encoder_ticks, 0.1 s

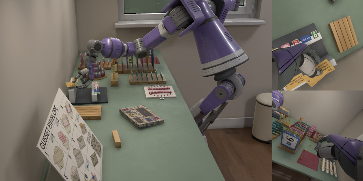R joints 134 97 -95 129 104 -57 -4, 394 -279 282, 2 14 -99, 81 58 10, 0, tips 33 78 94, 29 110 121, 5 40 64, -10 38 59. L joints 76 -2 66 87 -51 -78 160, 448 600 92, 43 77 -48, 47 27 84, 15, tips 15 -32 125, 24 -62 125, 7 -62 126, -10 -40 66. Torso joints 415. Base. Camera -805 1774 730, 55 -75 -37, -81 -59 -1
3570,3154,963,3515,3228,1397,2007,0,33,78,94,29,110,121,5,40,64,-10,38,59,2911,2029,2803,3039,1466,1160,3864,15,15,-32,125,24,-62,125,7,-62,126,-10,-40,66,415,0,0,2048

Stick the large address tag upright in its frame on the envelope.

3570,3154,963,3515,3228,1397,2007,0,33,78,95,29,111,121,5,40,64,-10,38,59,2912,2031,2804,3041,1471,1153,3852,21,15,-29,125,23,-66,126,7,-65,126,-10,-40,66,415,0,0,2048
